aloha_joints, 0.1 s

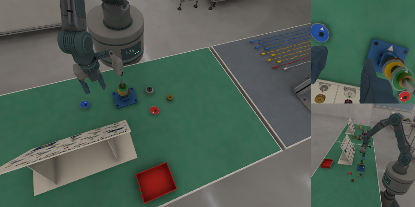R joints 43 26 116 7 41 -31, 386 -308 140, 2 8 -100, 30 95 9, 55. Torso joints 204. Base. Camera 828 -401 746, -33 34 -88, 62 78 7
[0.755, 0.453, 2.017, 0.120, 0.711, -0.542, 0.61, 0.204, 0.000, 0.000, 0.000]

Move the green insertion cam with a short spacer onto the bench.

[0.673, 0.370, 2.023, 0.124, 0.788, -0.457, 0.61, 0.204, 0.000, 0.000, 0.000]
